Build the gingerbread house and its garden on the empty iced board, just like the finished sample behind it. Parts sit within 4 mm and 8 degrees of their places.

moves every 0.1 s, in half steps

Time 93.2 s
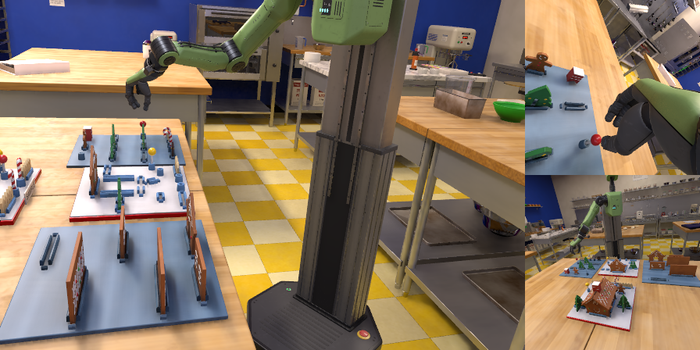C522 R405589604504598521410495543022t515528624i524565625m506566626r490540566e476548637

R501498496
hold
hold
hold
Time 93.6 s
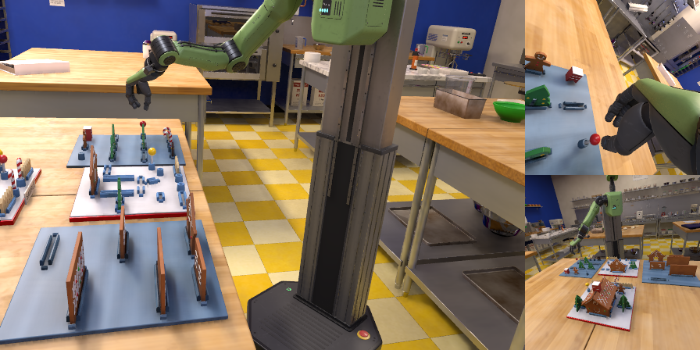C522 R405589603504598521410495543022t515528624i524565625m506566626r490540566e477548637

hold
Rt500494500i500506500m500506499
Rt500493500i500507500m500507499
Rm500506500
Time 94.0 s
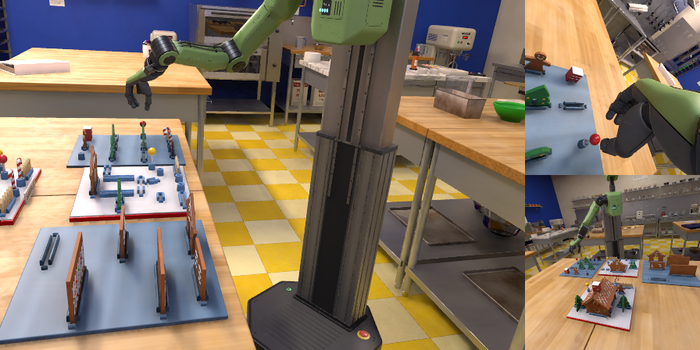C522 R405589603504598521410495543033t515523624i524571625m506572625r490540566e476548637

Rt500497500
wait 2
R500502500500502500500
R499510504498506498500
R500522508498514498500
